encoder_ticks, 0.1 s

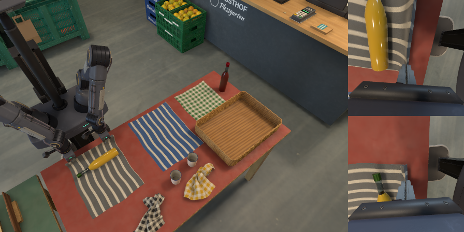R joints -24 39 -4 127 -36 28 146, 326 -93 64, -3 0 -100, -100 1 2, 2. L joints -14 38 5 127 -45 32 -29, 331 104 62, -3 0 -100, -100 1 3, 2. Torso joints 536. Base. Camera 1118 1 1216, -47 36 -80, 62 78 -1
1771,2487,2002,3493,1643,2364,3705,2,1887,2484,2106,3490,1531,2407,1715,2,536,0,0,2048

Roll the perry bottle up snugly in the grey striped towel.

1825,2476,2051,3436,1697,2455,3630,2,1936,2478,2157,3431,1599,2494,1630,3,536,0,0,2048
